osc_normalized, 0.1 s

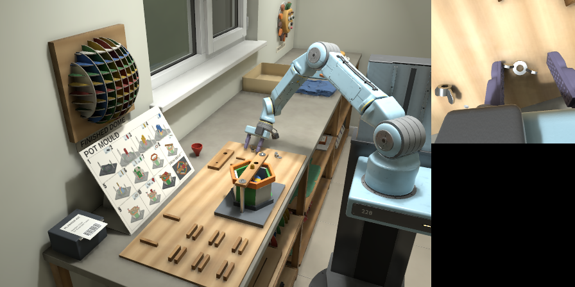R -128 -516 28, 54 -13 -83, -22 -98 0, 50. Base. Camera 1232 -65 784, -80 -38 -45, -42 91 -2

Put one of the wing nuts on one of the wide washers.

[0.002, 0.002, 0.021, 0.005, 0.002, 0.007, -0.40, 0.000, 0.000, 0.000]
